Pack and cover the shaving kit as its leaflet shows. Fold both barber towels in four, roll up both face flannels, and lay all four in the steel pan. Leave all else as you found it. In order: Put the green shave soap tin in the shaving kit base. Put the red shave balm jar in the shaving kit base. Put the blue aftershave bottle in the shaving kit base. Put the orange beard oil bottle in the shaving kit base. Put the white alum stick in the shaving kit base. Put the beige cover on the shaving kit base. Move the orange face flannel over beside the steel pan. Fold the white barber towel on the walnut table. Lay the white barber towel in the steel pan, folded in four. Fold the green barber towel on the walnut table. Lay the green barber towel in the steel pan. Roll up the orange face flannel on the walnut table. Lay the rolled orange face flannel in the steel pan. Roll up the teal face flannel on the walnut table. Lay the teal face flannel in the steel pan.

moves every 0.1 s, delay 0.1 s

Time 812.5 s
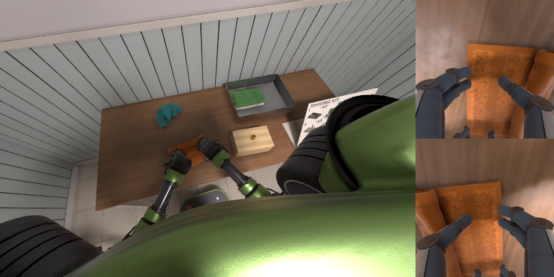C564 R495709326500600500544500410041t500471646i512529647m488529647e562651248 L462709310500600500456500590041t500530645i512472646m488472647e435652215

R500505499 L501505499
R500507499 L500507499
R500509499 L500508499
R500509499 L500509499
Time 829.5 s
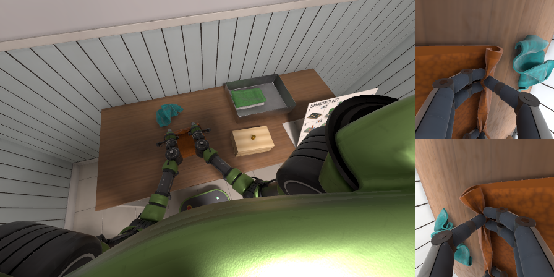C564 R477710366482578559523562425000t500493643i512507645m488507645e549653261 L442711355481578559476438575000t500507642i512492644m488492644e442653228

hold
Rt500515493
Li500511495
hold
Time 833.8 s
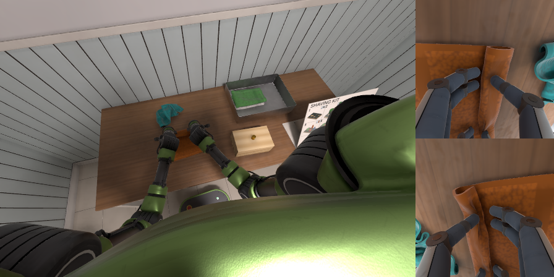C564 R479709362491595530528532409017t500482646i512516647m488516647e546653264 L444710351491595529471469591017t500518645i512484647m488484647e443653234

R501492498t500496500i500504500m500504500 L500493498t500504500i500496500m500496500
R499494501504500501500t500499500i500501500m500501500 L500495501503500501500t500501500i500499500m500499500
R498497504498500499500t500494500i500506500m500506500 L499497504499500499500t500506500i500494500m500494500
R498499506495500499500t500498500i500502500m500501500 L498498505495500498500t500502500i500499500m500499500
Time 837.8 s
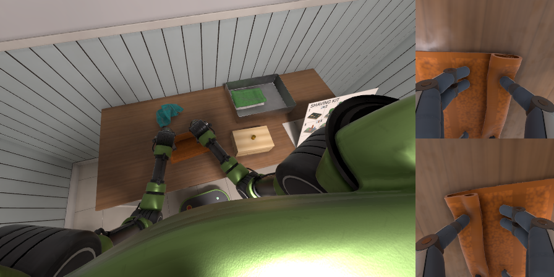C564 R484710355499600504530504405047t500467646i512531647m488532647e543653268 L444710342499600504470495595047t500533645i512468647m488469647e443653237

hold
hold
hold
R501496498503500501500 L500496499503500501500
R501493498506500502500 L500492498506500502500
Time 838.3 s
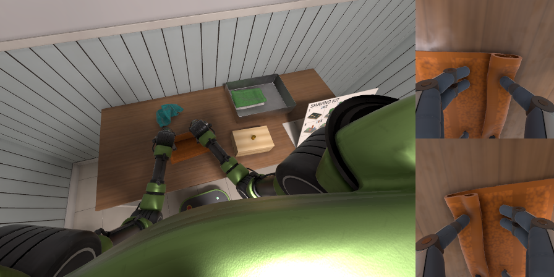C564 R484710355499600504530504405047t500467646i512531647m488532647e543653268 L444710342499600504470495595047t500533645i512468647m488469647e443653236

R501490498509500503500 L501490498508500503500
R500488499509500503500t500499500i500502500m500501500 L501489499509500503500t500501500i500499500m500498500
R498490504505500502500 L499490504505500502500
R497493509499500500500t500498500i500503500m500502500 L497494509499500500500t500503500i500498500m500497500
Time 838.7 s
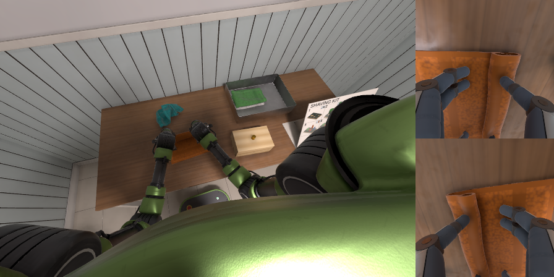C564 R484708355496599512530513405048t500467646i512532647m488532647e546653265 L444708342496599512470487595048t500533645i512468647m488468647e442653233

R495496514495500498500t500498500 L495495514495500498500t500502500i500498500
R495497516492500497500t500498500m500502500 L495497515492500497500t500502500i500498500
R495498514490499497500 L495498514490500497500
R496499512488499496500t500499500i500501500 L496499512488500496500t500501500m500499500
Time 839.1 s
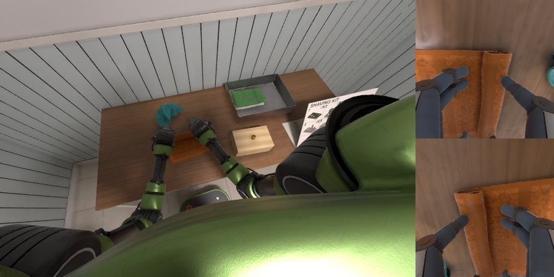C564 R482707358497600509530509405051t500465646i512534647m488533647e542653269 L443706346497600509470491595052t500535645i512466647m488466647e443653238

R497501510486500496500m500501500 L497501510486500496500i500499500
R497501510486500495500t500499500i500501500m500501500 L497501510485500495500t500501500i500499500m500499500
R497502511485500495500 L496502511485500495500m500499500
R497502511486500496500 L496502511486500495500
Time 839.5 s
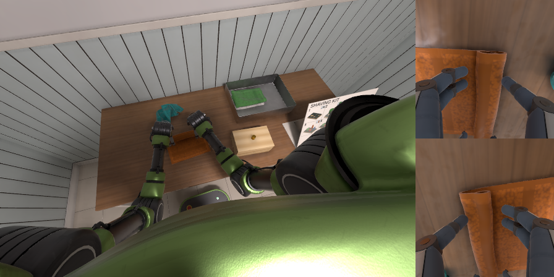C564 R481707362502600495530494405053t500465646i512534647m488534647e536651278 L442707349502600495470506595053t500536645i512466647m488466647e443651249

R497501508490500497500 L498501507490500497500
R499500503494500498500 L499500503494500498500
hold
hold
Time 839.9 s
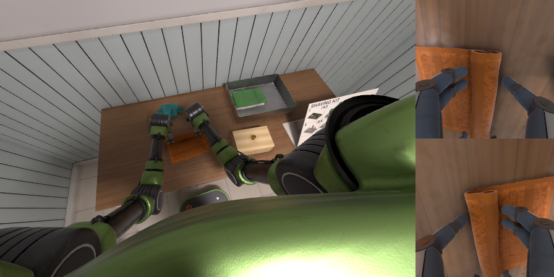C565 R481708364506598482530481406053t500464646i512535647m488535647e531649286 L441708351506598482470519594054t500536645i512465647m488465647e443649258

hold
R500499500
hold
hold
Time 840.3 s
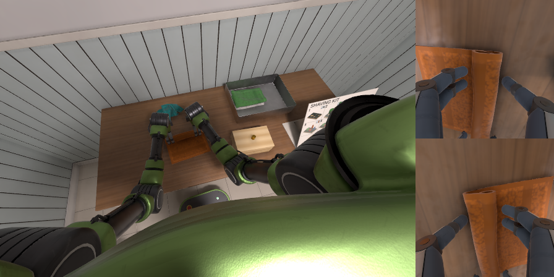C564 R481708364506598481530480407053t500464646i512535647m488535647e531649287 L441707352506598481470520593054t500536645i512465647m488465647e442649259

L500500500
R500500499
R500500499
hold
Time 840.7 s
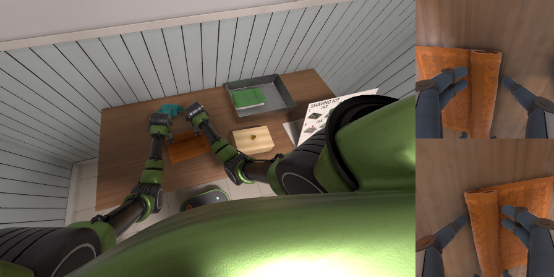C564 R481708364506598481530480407053t500464646i512535647m488535647e531649286 L441708352506598481470520593054t500536645i512465647m488465647e442648259

hold
R500501501498500499500 L501502500497500499500
R499503502495499498500t500499500i500501500m500501500 L500503501495499499500t500501500i500499500m500499500
R499505503493499498500 L500505501493499498500
R499505503492499497500 L500505501492499497500
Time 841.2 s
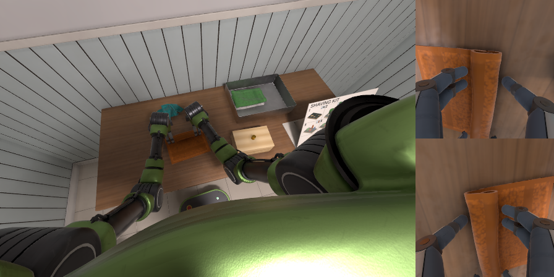C564 R480708365507597479530477407054t500464646i512535647m488535647e529648289 L441708352507597478470523593054t500536645i512465647m488465647e442648262

R499505503491499497500 L500505501491499497500
R499504502492499497500t500501500i500499500m500499500 L499505501492499497500t500499500i500501500m500501500
R499503501t500504499i500496499m500497499 Lt500496500i500503500m500503500
R500502500t500503500i500497500m500497500 L500502499t500497500
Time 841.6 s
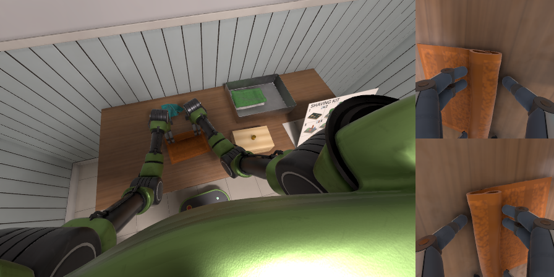C564 R480710365510595471530469410055t500463646i512535647m488535647e527646293 L441710352510595471470531590055t500537645i512465647m488465647e442646266

R500501498500499501500t500503500 L500501498500500500500
R501500498t500503500i500497500m500497500 L501501497501500501500t500494499i500505499m500505499
R501501498502500501500i500498500m500498500 L501501497502500501500t500491499i500507499m500507499
R501501498t500506499i500495499m500496499 L501501498t500494499i500505499m500505499
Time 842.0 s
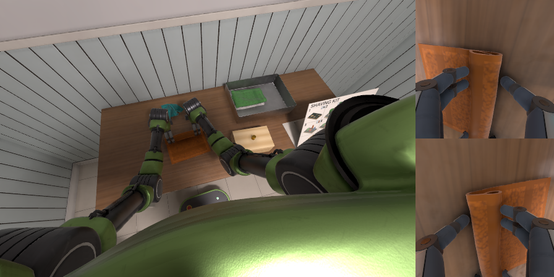C564 R480711365510595469531467411048t500467645i512532647m488532646e527645294 L441711352511594469470533590048t500533645i512468647m488468647e442645267

R501501498502500501500t500509498i500493499m500493499 L500501499502500501500t500493499i500507499m500507499
R500501498502500501500t500509498i500493499m500493499 L500501499502500501500t500493498i500507499m500507499
R500501498502500501500t500507498i500494499m500494499 L501501498502500501500t500494499
Rt500505499i500494499m500495499 L501500498502500500500t500495500i500505500m500505500
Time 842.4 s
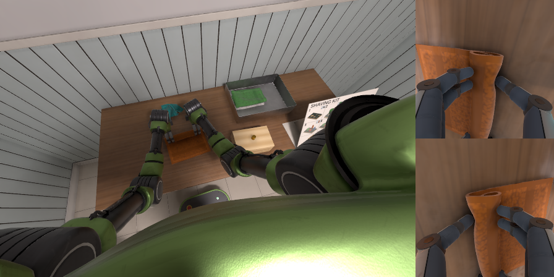C564 R480711365510595471531470410032t500476644i512525646m488526645e528646293 L441711352510595471469530590029t500523643i512477645m488476645e442646265

R501500498502500500500t500504500m500495500 L501500498502500500500t500496500i500504500m500504500
R501501498502500500500t500503500i500496500 L501501498502500501500t500496500i500504500m500504500
R501501498502500501500t500503500i500496500m500496500 L500501498502500501500t500496499i500504499m500504499
R501501498502500501500t500504500i500496500m500496500 L500501498502500501500t500496499i500504499m500504499
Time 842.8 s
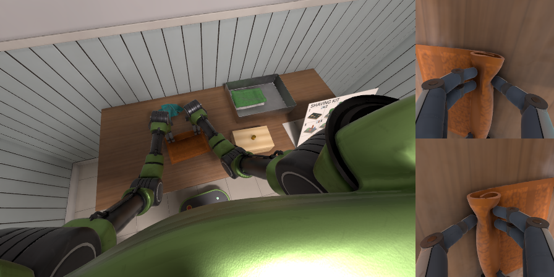C564 R480712365509596473531471409022t500481643i512520645m488521645e528646292 L441712352509596473469528591020t500518643i512481645m488481645e442647264

R501501498502500501500 L500501498502500501500i500504500m500504500
R501501498502500501500t500504500i500497500m500496500 L501501498502500501500
R500501498502500500500t500503500i500497500m500497500 Lt500498500i500503500m500503500
Rt500503500i500497500m500497500 L501500498501500500500t500497500i500503500m500503500
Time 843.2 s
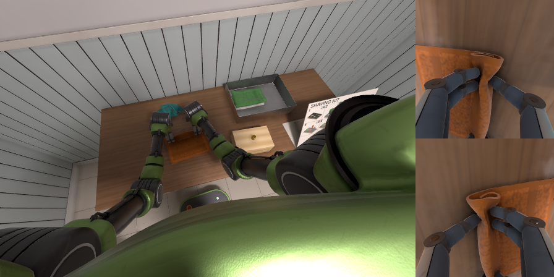C564 R480712365508596475531473409015t500484643i512517645m488517645e529647291 L441712351508596475469526591015t500515643i512484645m488484645e442647263

R500500499t500503500i500497500m500497500
Rt500501500m500499500 Lt500499500
Rt500499501i500499501 L500501499t500500501
Ri500500501m500501501 Lt500502501i500500501m500501500
Rt500498501i500501501 Lt500502502m500500501
Li500499501m500499501
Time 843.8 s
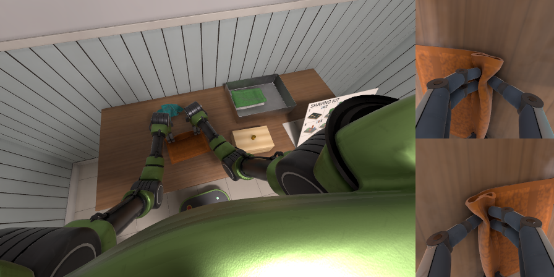C564 R480712365509597476531474408011t500486644i512514646m488515645e529647290 L441712351508597476469526592013t500515644i512485646m488485646e442647262

Lt500502501
R501500498t500499501 Lt500501500
Rm500501501
Rt500499501
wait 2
R501498498504500502500 L500499499504500501500
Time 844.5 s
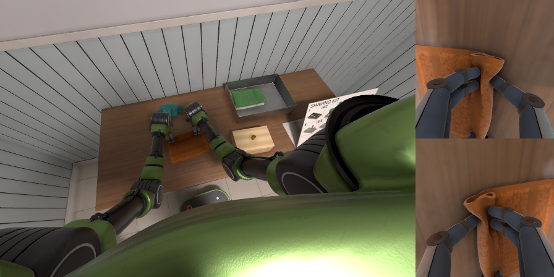C564 R480712365509597476531474408014t500484645i512514646m488515646e529647290 L441712351508597476469526591016t500517645i512484646m488484646e442647262

R501496498508500503500t500499500i500502501 L501497498508500503500
R501494497512500504500t500498500m500501500 L501495497512500504500t500501501i500499500m500499500
R501494497513500505500 L501495496514500505500
R502494495515500505500t500499500i500502500 L501495495515500505500
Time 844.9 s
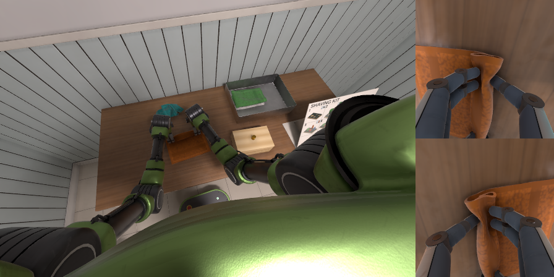C564 R481711364505599485532485406016t500482645i512516647m488516646e532649284 L441711351505599485468516594017t500518645i512483646m488483646e443649256

R502495494515500505500i500501500 L502495494516500505500t500499500m500501500
R502495493516500505500 L503495493516500505500t500499500i500500501
R502496492516500506500 L503496492516500506500m500501500
R502496492516500506500t500501500 L503496492516500506500i500501500
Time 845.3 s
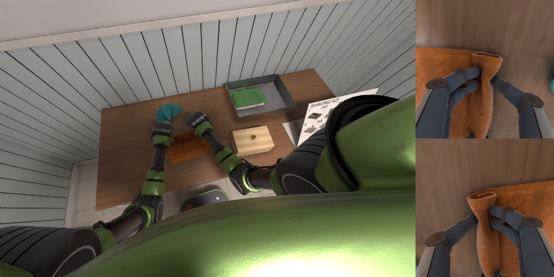C564 R481710363500600502532502405017t500482645i512516647m488516646e538652275 L442710350499600502468498595017t500517646i512483647m488484646e443652245

R503496492517500506500 L503496492517500506500
R503497491518500506500 L503497490518500506500
R504498489519500506500 L503498489519500506500
R504499487519500507500 L504499488519500506500
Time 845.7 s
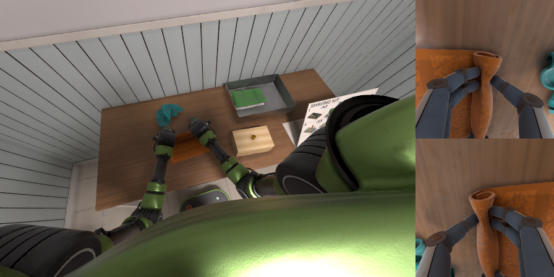C564 R481709362494598518531519407016t500483645i512516647m488516646e543653268 L442709348493598518468481593016t500517646i512484646m488484646e443653237

R505498487520500507500 L504499487519500507500
R505498487520500507500 L505499487520500507500
R504499487520500507500 L505499487520500507500
R504499487520499507500 L505499487520501507500
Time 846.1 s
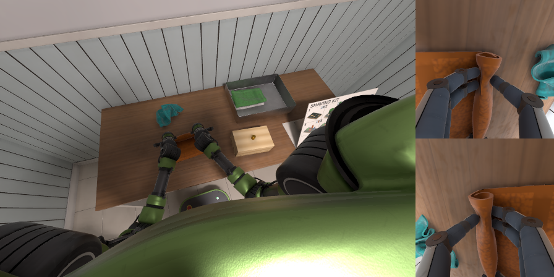C564 R483708358487590541528543414016t500483645i512516647m488516646e553653257 L443708345485590540470457585016t500517646i512484646m488484646e441653223

R503500487519499507500 L505499487519501506500
R503501487515499505500 L505500488516501505500
R502502488512499504500 L505501489512501504500
R503502489509499503500 L504502490509500503500
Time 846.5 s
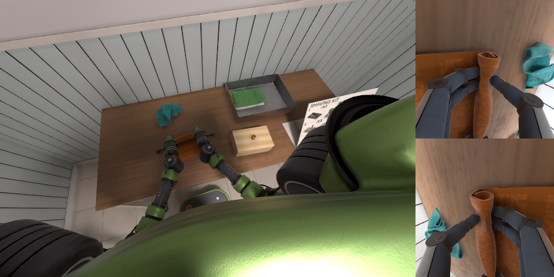C564 R484708356482582555526558423016t500483645i512516647m488517646e557652253 L444708342481582555474442577016t500517646i512484646m488484646e439652217

R503502490507500503500 L504503490507500502500
R503503490506500502500 L503503490507500502500
R503503490506500502500 L503503491506500502500
L502502493
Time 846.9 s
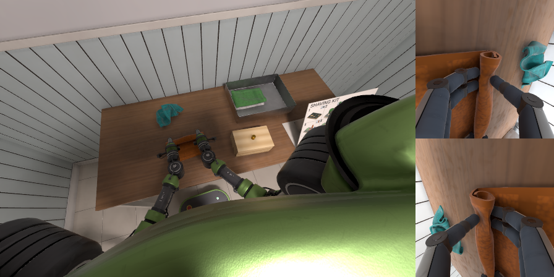C564 R485709353480577561525564427016t500483645i512516647m488516646e561652251 L445709339479576561475435572016t500517646i512484646m488484646e437652214

hold
R501500498 L501500498
hold
hold
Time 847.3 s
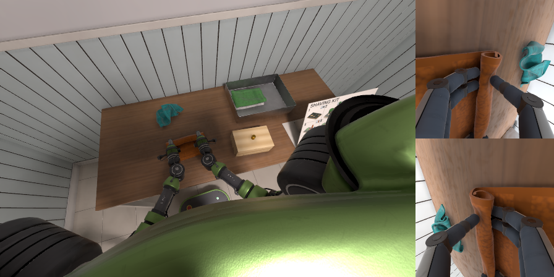C564 R485710351479574563524567430016t500483645i512516647m488516646e562651250 L445710338478575563476433571016t500517646i512484646m488484646e436652213

hold
R501500498496500499500t500499500m500501500 L501499498496500498500t500501500i500499500m500499500
R502499497491500497500t500498500i500502500m500502500 L501499496491500497500t500502500i500498500m500498500
R502499496486500495500 L501499496487500496500
R501498495484500495500t500498500i500502500m500502500 L502499495485500495500t500502500i500498500m500498500
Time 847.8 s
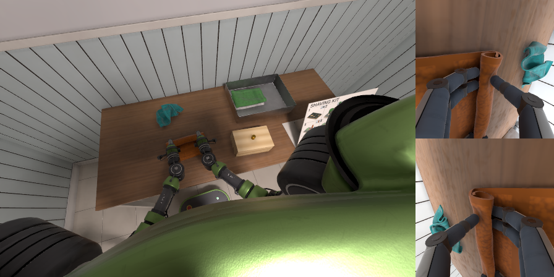C564 R485710351480578559525562426018t500482645i512517647m488518647e562651250 L445710338480578559474438574018t500518646i512483646m488483646e437652213

R500499495484500495500 L502499496484501494500
R500499495484500495500t500498500i500502500m500502500 L502499495484501494500t500502500i500498500m500498500
R501499494485499495500t500498500 L503499494484501495500t500502500i500498500m500498500
R501499493485499495500t500497500i500503500m500502500 L503499494486501495500t500503500i500497500m500497500
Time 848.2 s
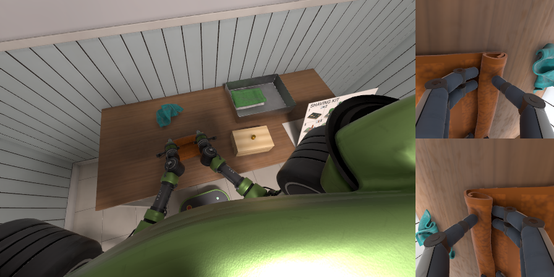C564 R486710350484587547527549417021t500480645i512519647m488519647e560652251 L446710336484587547472451582022t500520646i512481646m488481647e438652214

R502500492486499495500m500502500 L504500493486500495500
R502500492487499495500t500497500i500503500m500503500 L503500493487500495500t500503500i500497500m500497500
R502500492487499495500m500502500 L503500493487500495500
R502500492487500496500t500498500i500502500m500502500 L503500492487500496500t500502500i500498500m500498500
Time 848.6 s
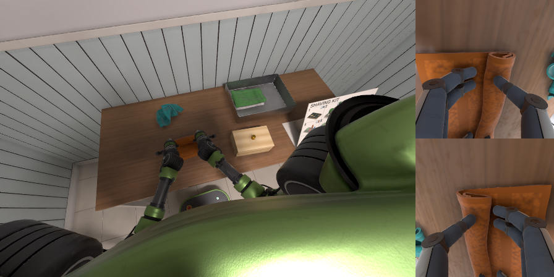C564 R487710347489594531530533411028t500477645i512522647m488522647e557652253 L447710334489594531469467589028t500523646i512478647m488478647e439652217

R502500491489500497500 L503499492489500497500
R503500491492500497500t500498500i500502500m500502500 L503499491492500497500t500502500i500498500m500498500
R503499491494500498500 L503500490494500498500
R503499490495500498500t500498500i500502500m500503500 L503500489495500498500t500502500i500498500m500497500
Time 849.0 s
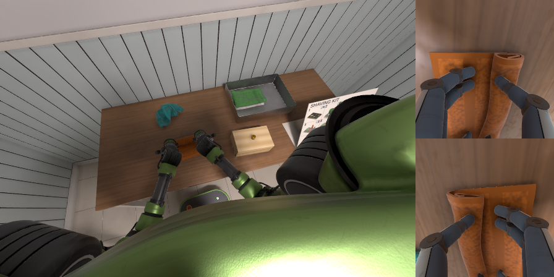C564 R487711345492597521531522408031t500475646i512523647m488523647e556652254 L448710331493597521469478592031t500525646i512477647m488477647e440653219

R503499490495500498500m500502500 L504500490495500498500i500498500m500498500
R503500490496500498500 L503500490
R503500493497500499500i500501500 L503499493497500499500
hold
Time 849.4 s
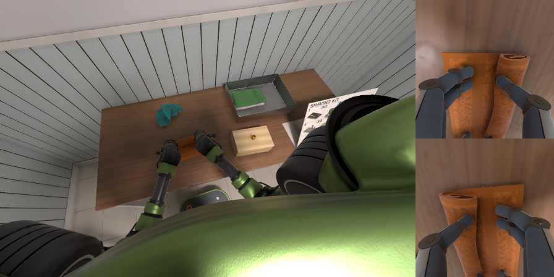C564 R488710342495599516532517407035t500473646i512525647m488526647e556652254 L449710329495599516468483593036t500527646i512474647m488474647e440653219

hold
hold
R500499499
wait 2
L500500499
hold
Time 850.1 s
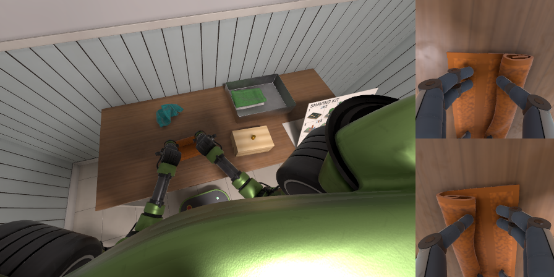C564 R488711341495599514532515406035t500473646i512526647m488526647e556652254 L449711328495599514468485594036t500527646i512474647m488474647e440653219

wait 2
R501495498502500501500t500499500i500501500m500501500 L500495498502500501500t500501500m500499500
R501491497504500501500 L500491497504500501500i500499500
R501487497505500502500 L501487496505500502500
R501486497505500502500t500497500i500503500m500503500 L501486497505500502500t500503500i500496500m500497500
R499489502502500500500t500497500i500503500m500503500 L499488502502500501500t500503500m500497500
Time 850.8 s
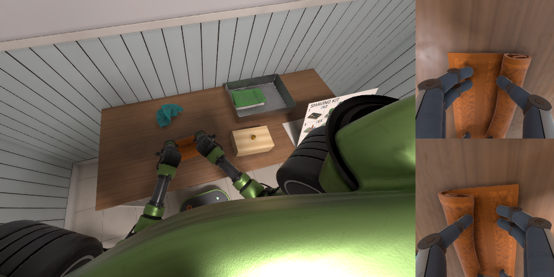C564 R489708340494598518532519407037t500472646i512527647m488527647e558652252 L449708327494598518468481593037t500528646i512473647m488473647e439652216

R497492508498500499500t500496500i500504500m500504500 L497492508498500499500t500503500m500497500
R495495513495500498500t500496500i500504500m500504500 L495495514495500498500t500504500i500496500m500496500
R495496516494500498500 L495496516494500498500
R495497516493500498500t500496500i500504500m500505500 L494496517493500498500t500505500i500495500m500495500
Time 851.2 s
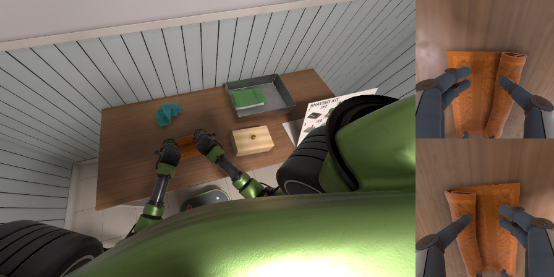C564 R488706343494598517532518407045t500468646i512530647m488530647e556652254 L448706329494598517468482593044t500531646i512470647m488470647e440653219

R495496516493500498500 L495496516493500498500i500497500
R494497516491500497500t500496500i500504500m500504500 L494497516491500497500t500504500i500496500m500496500
R494498517490500496500t500496500i500504500m500503500 L494498516490500496500t500503500i500497500m500496500
R494499518488500496500t500496500i500504500m500504500 L494499517488500496500t500504500i500496500m500496500
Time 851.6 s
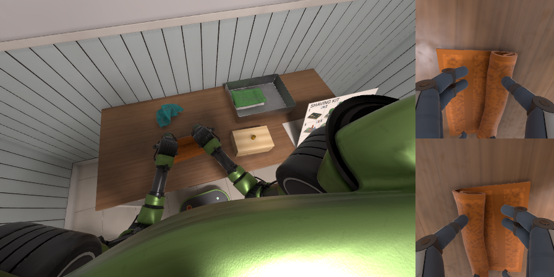C564 R486705347496599509532510406052t500465646i512534647m488535647e550653260 L447705334496599509468490594053t500536646i512466647m488466647e442653227

R494500518487500495500t500497500i500504500 L494500518487500495500i500496500m500496500
R495502515487500495500t500498500m500503500 L495502515487500495500t500503500
R496503511487500496500t500498500i500503500m500502500 L496503511487500495500t500502500m500498500
R497504508487500496500t500498500m500502500 L497504508488501496500
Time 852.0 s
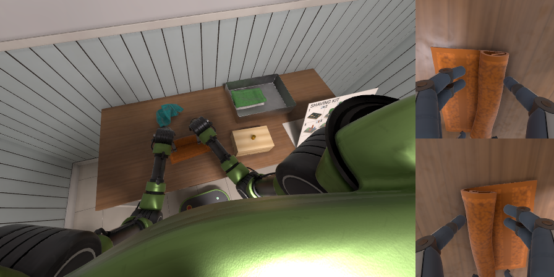C564 R485705353501600496532496405060t500461646i512538647m488538647e542653270 L445705339501600496467504594061t500539646i512462647m488462647e443653239

R498504506488500496500 L498504506488500496500i500499500m500499500
hold
R499502502495500498500 L500502502495500498500
R500500500
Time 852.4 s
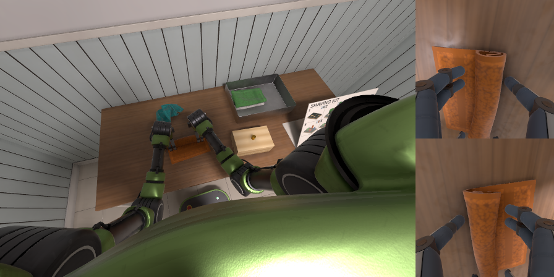C564 R484707355506598483531482407063t500459646i512540647m488540647e537652277 L444707341506598483468518593063t500540646i512461647m488461647e443651248

L500500499
hold
R500499499
hold
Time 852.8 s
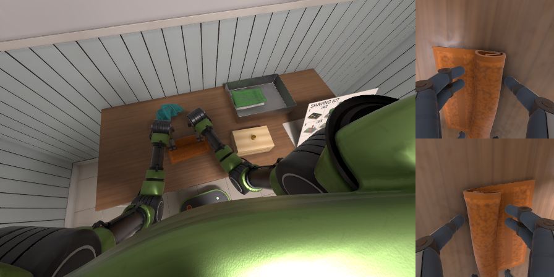C564 R484707355506598481531480407063t500459646i512540647m488540647e536651279 L444707341507598481469520593063t500540646i512461647m488461647e443651249

R500502501498500499500 L500502501497500499500
R500504502495500498500t500501500i500499500m500499500 L499504502495501499500i500501500m500501500
R500506503493501498500 L499505504493501498500
R500507503492501497500 L499506504492501497500t500499500
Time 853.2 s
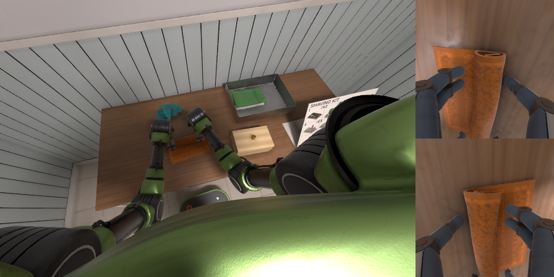C564 R484707355507598479531478408063t500459646i512540647m488540647e535651280 L444708342507598479469522592063t500540646i512461647m488461647e443651251

R500507503492501497500 L499506504491501497500
R500506502492501497500t500503500i500497500m500497500 L499506503492501497500t500497500i500503500m500503500
R501504501t500504500 L499504502t500497500
R501502500t500503500i500497500m500497500 L500503500t500497500i500503500m500503500
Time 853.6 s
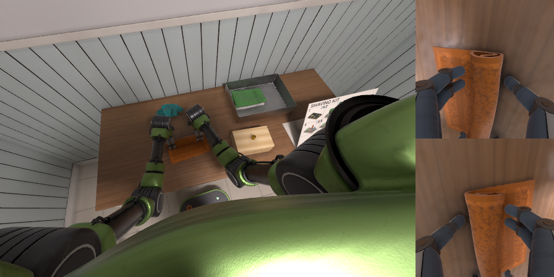C564 R484710356510595471529469410061t500460646i512539647m488539647e532649285 L444710343510595470471531590061t500539646i512462647m488462647e443649257

R501501499500500500500t500502500 L500501499500500500500t500497500
R501501498501500501500t500506499i500495499m500495499 L501502498501500501500t500494499i500505499m500505499
R501501497502500501500t500509499i500493499m500493499 L501502497502500501500t500491498i500507499m500507499
R501501498502500501500t500506499i500495499m500495499 Lt500494499i500506499m500506499
